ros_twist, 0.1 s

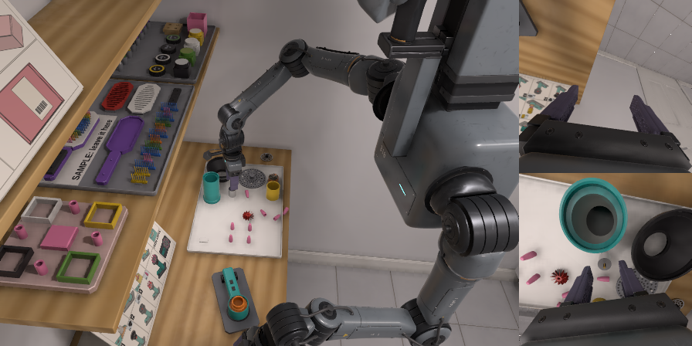R 438 -458 75, 0 0 -100, 17 -98 0, 48. L 478 301 204, 47 6 -88, -2 100 6, 94. Base. Camera 515 698 1175, -11 -73 -67, -99 12 4

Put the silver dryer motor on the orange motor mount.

right_twist: {linear: {x: -0.001, y: 0.005, z: -0.071}, angular: {x: 0.00, y: 0.00, z: 0.00}}
right_gripper: {position: 0.040}
left_twist: {linear: {x: 0.000, y: 0.000, z: 0.000}, angular: {x: 0.00, y: 0.00, z: 0.00}}
left_gripper: {position: 0.094}
cmd_vel: {linear: {x: 0.000, y: 0.000}, angular: {z: 0.00}}
